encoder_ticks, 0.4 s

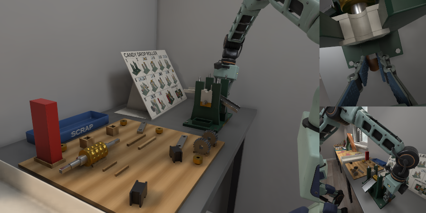R joints 49 54 -11 71 20 65 -156, 396 -448 41, 5 21 -98, 100 -1 5, 21. Torso joints 326. Base. Camera 150 548 312, 47 -84 -28, -87 -49 3
2603,2664,1919,2859,2280,2792,270,21,326,0,0,2048

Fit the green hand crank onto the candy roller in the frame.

2603,2665,1918,2858,2280,2793,270,35,326,0,0,2048
